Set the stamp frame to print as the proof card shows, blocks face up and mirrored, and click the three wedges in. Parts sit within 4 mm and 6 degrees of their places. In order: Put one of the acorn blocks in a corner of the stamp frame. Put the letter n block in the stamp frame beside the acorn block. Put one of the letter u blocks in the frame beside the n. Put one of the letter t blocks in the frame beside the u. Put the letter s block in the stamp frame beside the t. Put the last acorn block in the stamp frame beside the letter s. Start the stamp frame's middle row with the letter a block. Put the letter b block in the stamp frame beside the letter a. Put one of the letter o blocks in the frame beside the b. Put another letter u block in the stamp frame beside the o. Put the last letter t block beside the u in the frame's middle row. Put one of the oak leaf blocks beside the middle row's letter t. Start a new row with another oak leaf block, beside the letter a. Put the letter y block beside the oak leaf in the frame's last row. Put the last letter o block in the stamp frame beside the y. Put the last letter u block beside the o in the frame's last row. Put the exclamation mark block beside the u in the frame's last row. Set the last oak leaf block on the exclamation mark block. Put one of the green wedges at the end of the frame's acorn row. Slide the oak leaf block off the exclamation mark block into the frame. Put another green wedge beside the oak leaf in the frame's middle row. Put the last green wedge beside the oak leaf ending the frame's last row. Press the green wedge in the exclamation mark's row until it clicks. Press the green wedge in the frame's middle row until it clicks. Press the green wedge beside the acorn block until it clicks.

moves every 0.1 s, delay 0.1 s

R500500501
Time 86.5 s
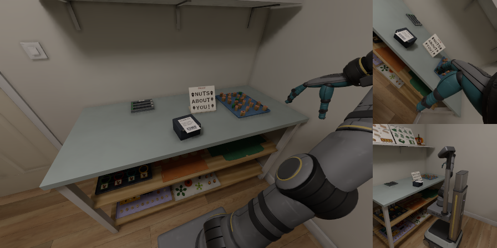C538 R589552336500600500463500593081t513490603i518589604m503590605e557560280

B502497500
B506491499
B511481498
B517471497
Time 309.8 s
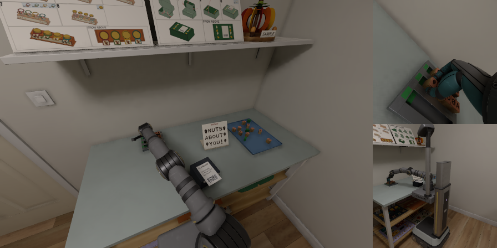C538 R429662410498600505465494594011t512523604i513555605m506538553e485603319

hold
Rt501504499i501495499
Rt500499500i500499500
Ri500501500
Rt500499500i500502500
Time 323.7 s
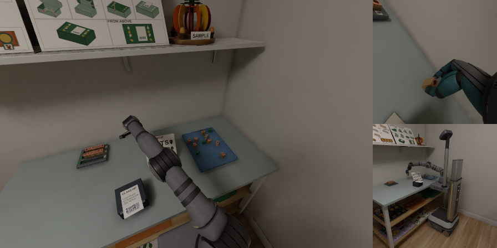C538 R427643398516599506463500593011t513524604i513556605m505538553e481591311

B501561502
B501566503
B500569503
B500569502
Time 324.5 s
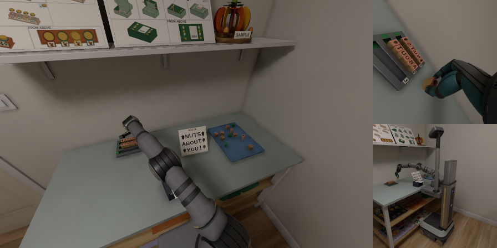C538 R427643398516598506463500593011t513524604i513556605m505538553e485591313

B500530501
B500517500
hold
hold
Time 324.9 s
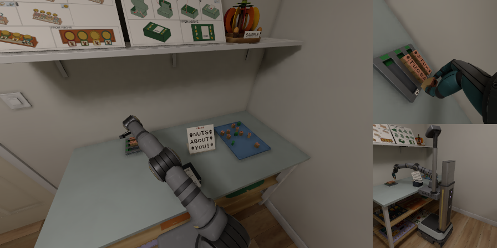C538 R428643398516598506463500593011t513524604i513556605m505538553e483591312

hold
hold
hold
hold
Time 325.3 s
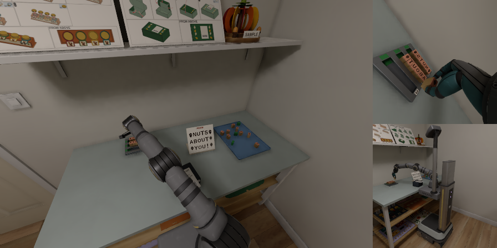C538 R427643398516599506463500593011t513524604i513556605m505538553e482591312

hold
R502508501
R503517502501501500500
R504523502501502500500
R503520502
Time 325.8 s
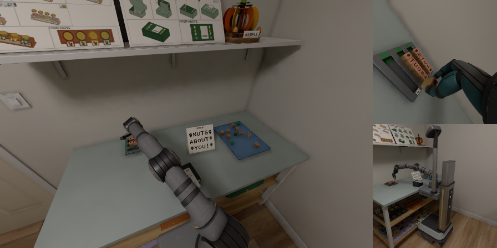C538 R427647398516598507463500593011t513524604i513556605m505538553e482591312

R503512502501501501500
R502505501
hold
hold
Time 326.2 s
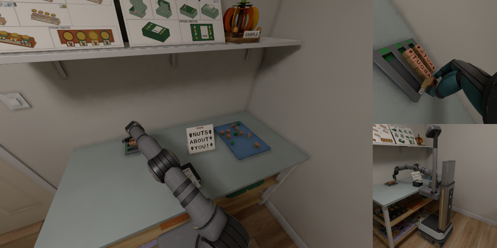C538 R428651399515599507465498594011t513524604i513556605m505538553e481592311

hold
R501508501
R501517501500500499500
R501522501
R500520500
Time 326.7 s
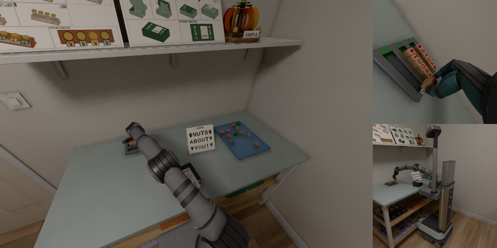C538 R428653399516598507465499593011t513524604i513556605m505538553e481593311

R501517500
R502513500
R503510501
R503507501
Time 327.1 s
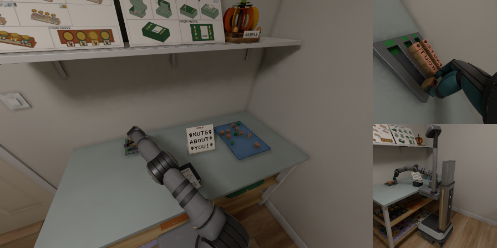C538 R428660399516598508465499594011t513524604i513556605m505538553e480596312

R502504501
hold
R501500500
hold
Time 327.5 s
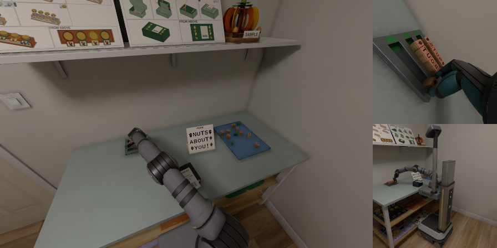C538 R429662399516598508465499593011t513524604i513556605m505538553e480596312

hold
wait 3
R501501501
hold
hold
